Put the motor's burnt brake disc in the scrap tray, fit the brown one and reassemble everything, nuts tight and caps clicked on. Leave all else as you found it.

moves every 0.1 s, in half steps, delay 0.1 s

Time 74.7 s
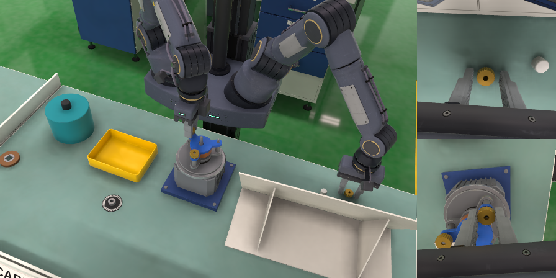C548 R497686427500600500514500599024e466602494 L612727408500600500406500535035e573611447

R500498502500384498500
R500498502500386500500
R500498502500382500500
R500498502500384498500
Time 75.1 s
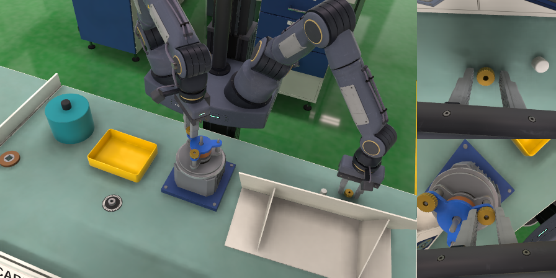C548 R497686427500600500436500577024e460603492 L612727408500600500406500535035e573611447

R502498500500382498500
R502498500500384500500
R502498500500384500500
R502498500500382498500
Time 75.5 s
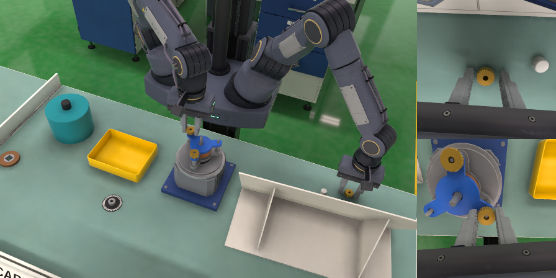C548 R496686427500600500400500503024e455605489 L612727408500600500406500535035e573611447

R502498500500386498500
R502500500500386498500
R504500500500384498500
R504500500500382498500e471520480
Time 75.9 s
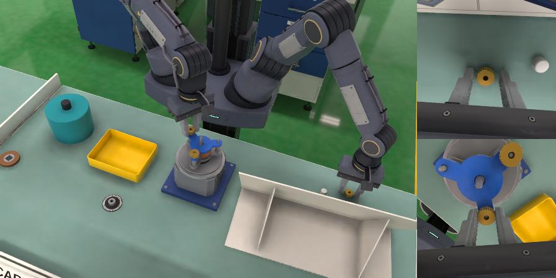C548 R496686427499600500430500428024e450608486 L612727408500600500406500535035e573611447

R504500500500382498500
R504500502500386498500
R504500502500382498500
R504500502500386498500
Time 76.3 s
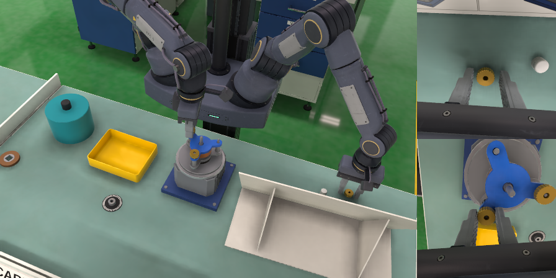C548 R496686427499600500507500400024e444611483 L612727408500600500406500535035e573611447

R504500502500384498500
R504500502502382498500
R504500502502384498500e476530478
R504500504500384498500
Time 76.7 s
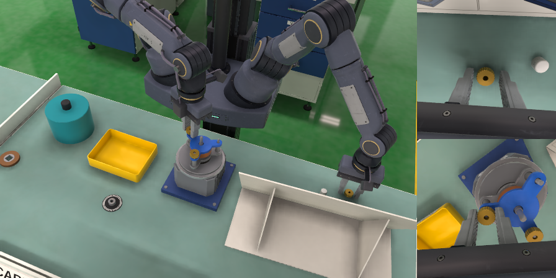C548 R496686427500600500578500438024e440616480 L612727408500600500406500535035e573611447

R504500504500382500500
R504500504500384500500
R502500504500384498500e478540473
R502500504502388498500
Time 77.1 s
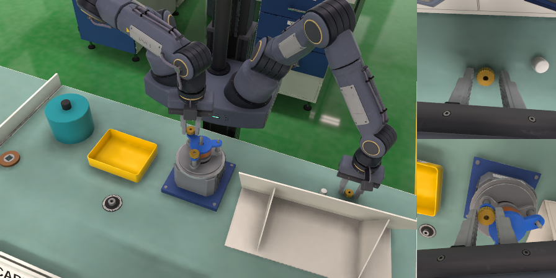C548 R496686427500600500599500517024e436622476 L612727408500600500406500535035e573611447

R502500504502414500500
R502500504500444500500
R502500504500462498500
R502500504500466498500
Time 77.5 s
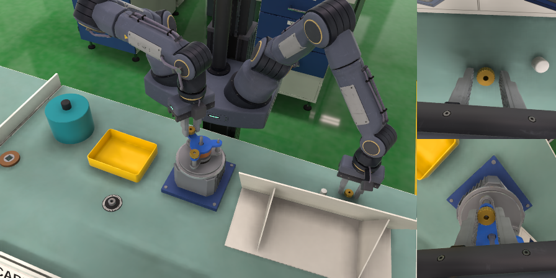C548 R497686427500600500580500560024e434625474 L612727408500600500406500535035e573611447

R502500502500466498500e491522487
R502502504500464500500e481564463
R502500504500470500510e479590451
R502498504500486498507
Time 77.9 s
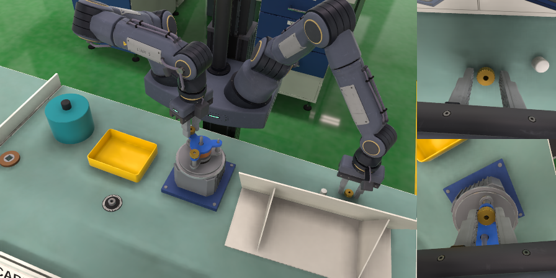C548 R497686427499600500563501578024e431636468 L612727408500600500406500535035e573611447

R502498502500518498500e495520490
R500498502500564498500
R500498502500602498500
R498498504500616500500e503476514
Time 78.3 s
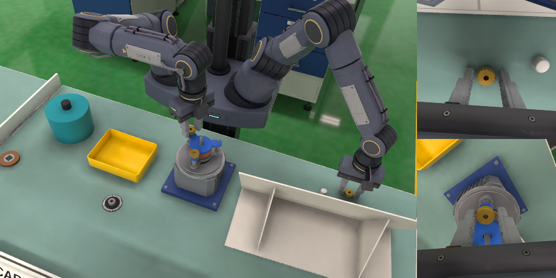C548 R497686426500600500588500548031e431636468 L612727408500600500406500535035e573611447

R498498504500614500500
R498500502500616500500
R498498502500618500500e507474514
R498498502500616500500
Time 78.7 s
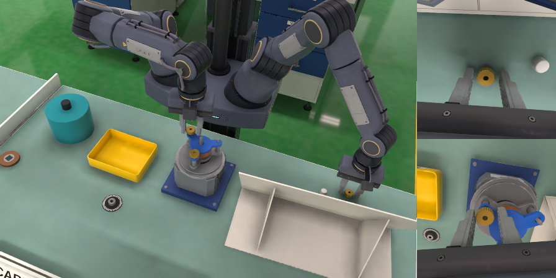C548 R497686427500600500594500466031e432630471 L612727408500600500406500535035e573611447

R498498502500614500500
R500498502500616500500e511474515
R500498504500614500500
R498500504500616500500
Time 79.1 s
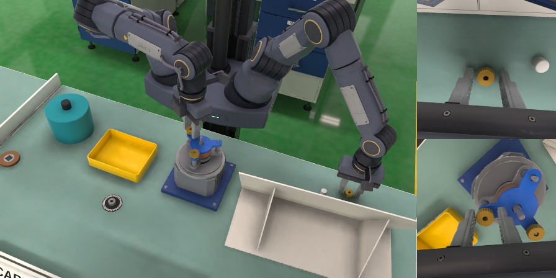C548 R497686427500600501539500408031e435625474 L612727408500600500406500535035e573611447

R498498502500618500500e513476515
R500498502500616500500
R498498502500616500500
R498498504500614500500e517478515
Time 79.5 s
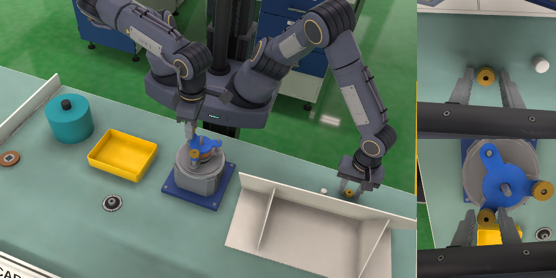C548 R497686427500600500458500409031e438619478 L612727408500600500406500535035e573611447

R498498504500616500500
R500500502500618500500
R498498502500618500500
R498498502500616500500e519482513
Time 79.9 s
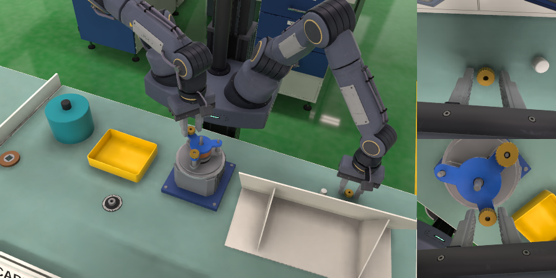C548 R497686427500600500404500471031e442614481 L612727408500600500406500535035e573611447

R498498502500616500500
R500498502500616500500
R498498502500616500500
R498498504500614500500e521484511
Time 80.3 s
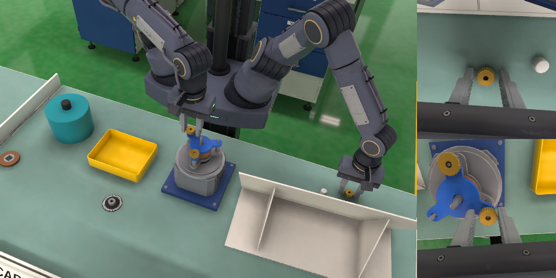C548 R497686427500600500414500551031e447610485 L612727408500600500406500535035e573611447

R498500504500616500500
R498498502500616500500
R500498502500616500500
R500498502500618500500e523488511
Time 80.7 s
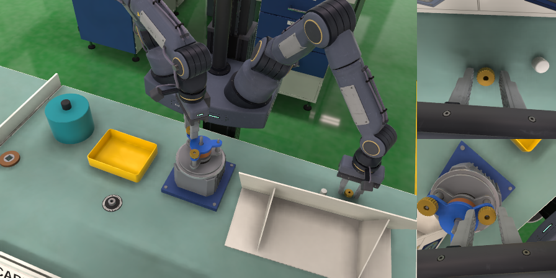C548 R497686427500600501482500598031e452606488 L612727408500600500406500535035e573611447

R498498502500614500500
R498498502500616500500
R500498504498604502500
R500498504498574502500
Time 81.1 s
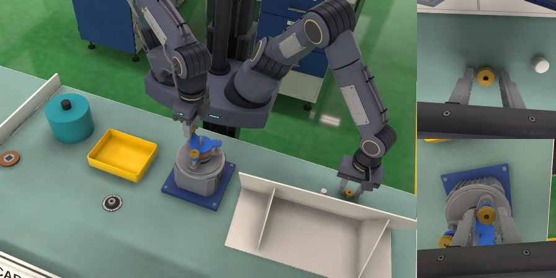C548 R497686427500600500558500581031e457604490 L612727408500600500406500535035e573611447

R498500502500554500500
R498500502500544500500e529494510
R498500502500544500500e564486524
R500498504500538500500e580484531
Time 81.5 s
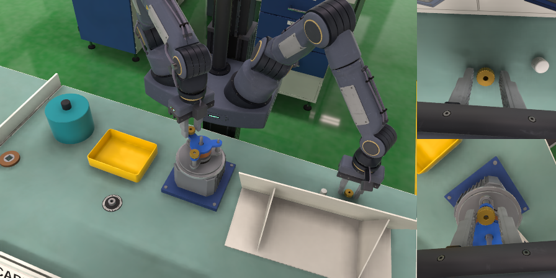C548 R497686427500600501583500556031e464602493 L612727408500600500406500535035e573611447

R500496502498524500500
hold
hold
R496500502500498500469
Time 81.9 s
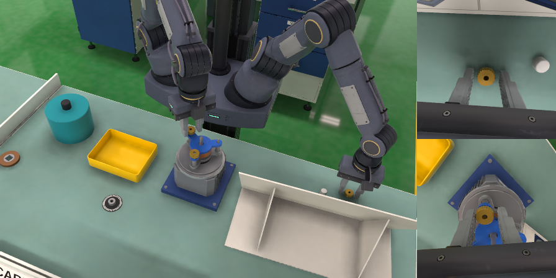C548 R497686427500600500589500546031e470601496 L612727408500600500406500535035e573611447

R498498504
hold
hold
hold
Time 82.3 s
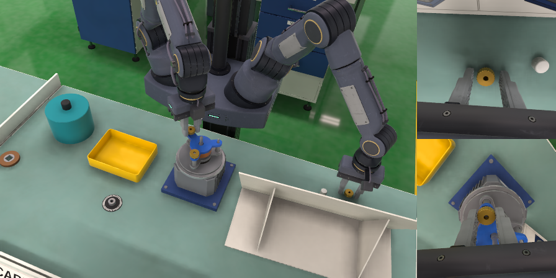C548 R497686427500600500588500547024e470601496 L612727408500600500406500535035e573611447

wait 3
R502494504e510502501
R502492504500492500500e516500505
R502492504500454498500e506500502
R502492504500412498500
R500492504500388500500
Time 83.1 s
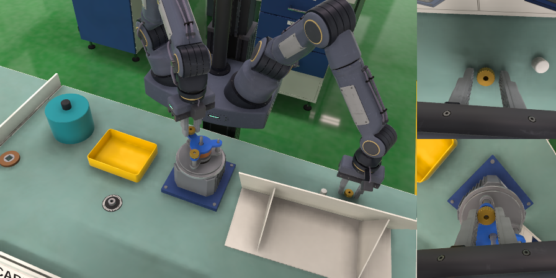C548 R497686427500600500577500564024e471601496 L612727408500600500406500535035e573611447

R500492504500382500500
R500492502500384500500
R500492502500384500500
R500492502500384500500
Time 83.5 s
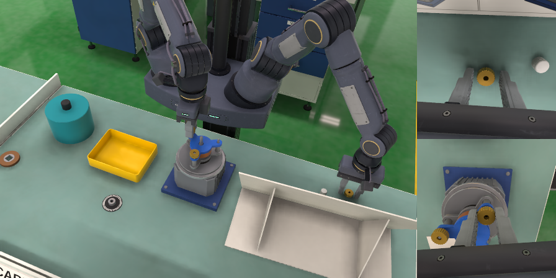C548 R497686427500600500504500600024e465601494 L612727408500600500406500535035e573611447

R500492502500382500500
R500492502502384500500
R500492500502384500500
R500492500500384498500
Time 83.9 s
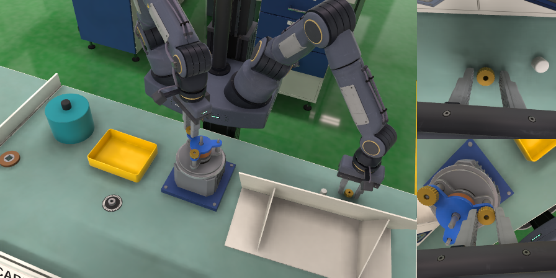C548 R497686427500600500427500569024e459603491 L612727408500600500406500535035e573611447

R502492500500386498500
R502492500500386500500
R502492500500384498500e469516482
R502492500500384498500
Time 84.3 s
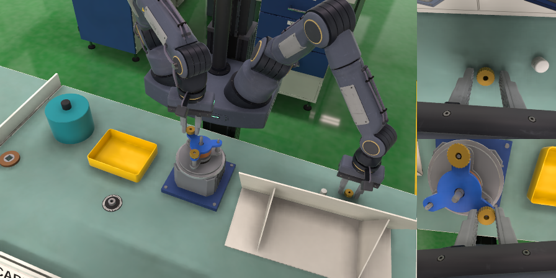C548 R496686427499600501400499492024e453606489 L612727408500600500406500535035e573611447

R502492500498386498500
R504492500498386498500
R504492500500384498500
R504492500500384498500
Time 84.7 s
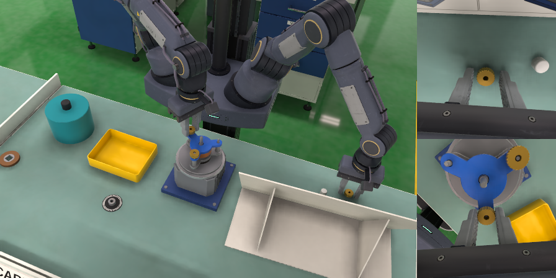C548 R496686427499600500438500422024e448609486 L612727408500600500406500535035e573611447

R504492500500382498500
R504492502500384498500
R504494502500382498500
R504494502502384498500e475526480
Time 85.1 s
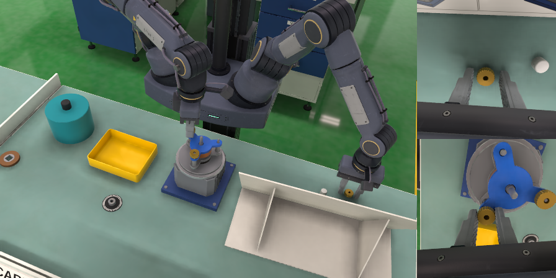C548 R496686427499600500518500402024e444612483 L612727408500600500406500535035e573611447

R504494502502386498500
R504494502502384498500
R504494504500384498500
R504494504500384498500
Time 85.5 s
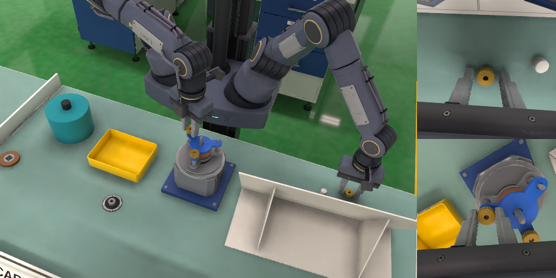C548 R496685427499600500585501448024e439617479 L612727408500600500406500535035e573611447

R504494504502386498500
R502494504502384498500e478540473
R502494504502386498500
R500500504500416498500
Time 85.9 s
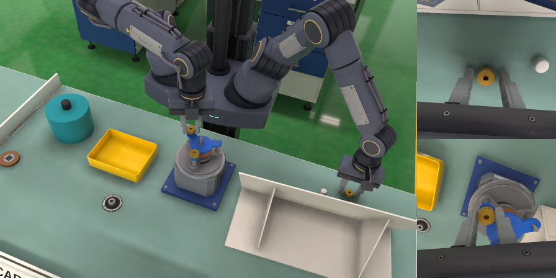C548 R497685427500600500596500527024e435623475 L612727408500600500406500535035e573611447

R500500504500446500500
R500500504500462500500
R500500502500464500500
R500500502500464498500e489526485
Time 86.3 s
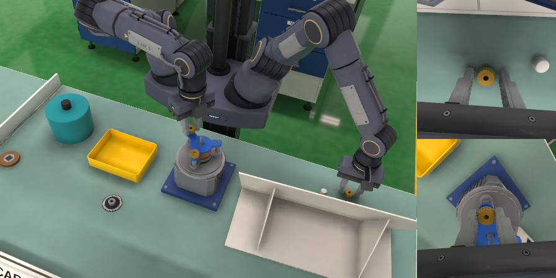C548 R497685427500600500578500563024e434625474 L612727408500600500406500535035e573611447

R502500504500464500500e479566461
R500500504500472500500e479592449
hold
hold
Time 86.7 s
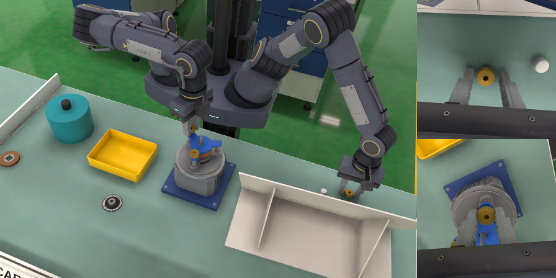C548 R497685427499600500562501579024e431638467 L612727408500600500406500535035e573611447

R500498504
hold
R500494502e500508496
R500484502e504508494
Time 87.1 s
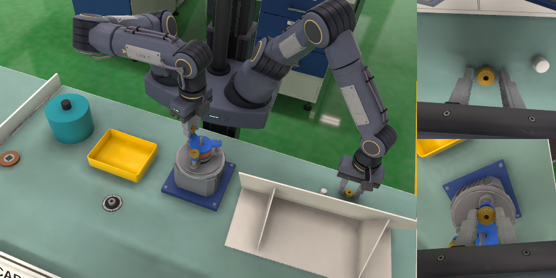C548 R497685427500600500562500579024e431639466 L612727408500600500406500535035e573611447

R500472502e504506496
R498458504e508502495
R486460499500520500500e500500500
R461480491500562500500e483494511
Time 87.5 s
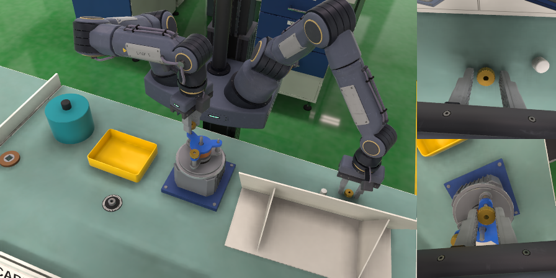C548 R497678427500600500563500578024e431639466 L612727408500600500406500535035e573611447

R439504484500596500500e466476530
R429518481500610500500e461468541
R431524481500610500500
R433526480500610500500
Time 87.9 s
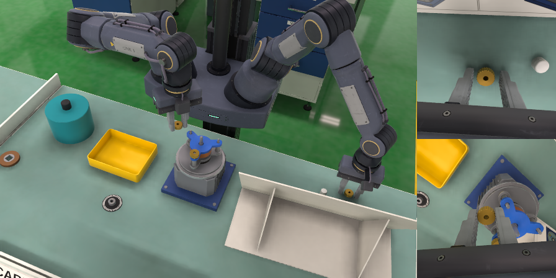C548 R485680423500600500598500522024e424634472 L612727408500600500406500535035e573611447

R431528481500612500500
R433530482498610500500e471496522
R435532482498608502500e475500518
R435532484500608500500e479500517
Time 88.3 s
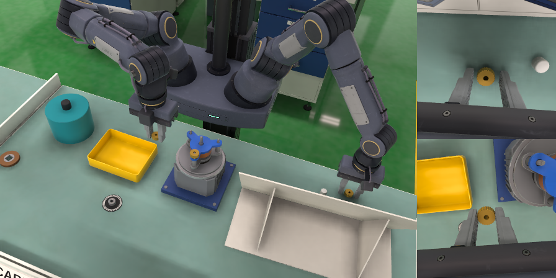C548 R471686418500600500584500445024e418633478 L612727408500600500406500535035e573611447

R435532482500612500500e483498517
R435532482500612500500e487498513
R435534482500610500500e489500509
R435536482500610500500e489502509
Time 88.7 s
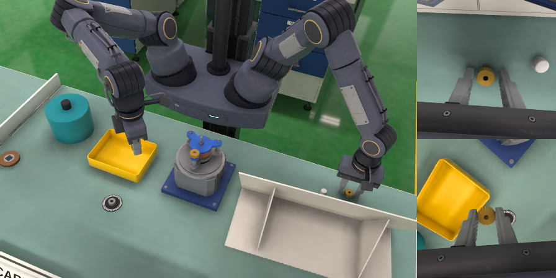C548 R457694414500600500519500402024e415632481 L612727408500600500406500535035e573611447

R437538484500612500500e490504505
R439538484500612502500e492506503
R439540484500610502500e494508498
R441540484500608500500e496510496
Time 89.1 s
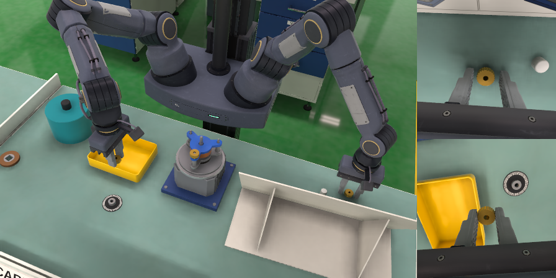C548 R444702410500600501443500418024e413633482 L612727408500600500406500535035e573611447

R441544484498612500500e496512494
R445548484498612500500e497516492
R451552485500610500500e499518488
R457558489500610500500e501520484
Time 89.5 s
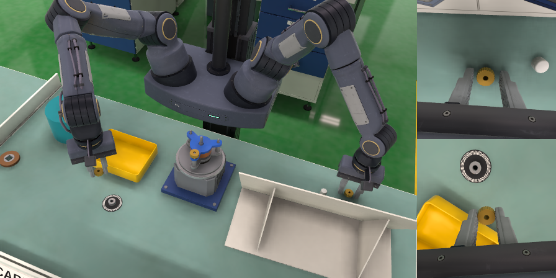C548 R432712406500600500401500484024e413636480 L612727408500600500406500535035e573611447

R470558494500590502500e499522486
R486556499500548500500e497524488
R496544502e497520490
R500530502498502500500e497514492
